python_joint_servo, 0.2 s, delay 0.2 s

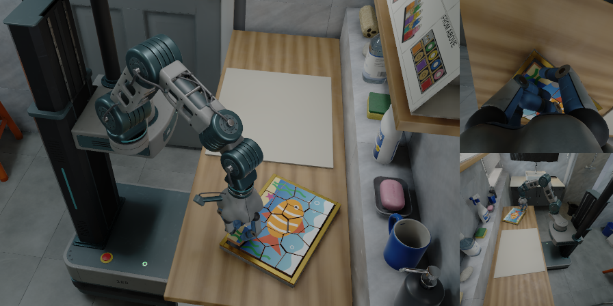R joints 74 -43 27 97 0 55 -93, 456 -372 67, 0 0 -100, 47 88 0, 0, tips 0 22 127, 20 0 160, 0 -18 94, -20 0 160. Torso joints 513. Base. Camera 537 -1071 1047, -11 70 -71, 99 17 2
arm.servo_j([1.288, -0.744, 0.475, 1.698, 0.003, 0.967, -1.628])
arm.gripper.move(0.000)
arm.move_thumb(0.000, 0.022, 0.127)
arm.move_index(0.020, 0.000, 0.160)
arm.move_middle(0.000, -0.018, 0.094)
arm.move_ring(-0.020, 0.000, 0.160)
torso.move(0.513)
base.move(0.000, 0.000, 0.000)

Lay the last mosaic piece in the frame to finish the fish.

arm.servo_j([1.288, -0.745, 0.474, 1.698, 0.003, 0.967, -1.627])
arm.move_thumb(0.000, 0.028, 0.121)
arm.move_index(0.007, 0.000, 0.154)
arm.move_middle(0.000, -0.023, 0.093)
arm.move_ring(-0.006, 0.000, 0.154)
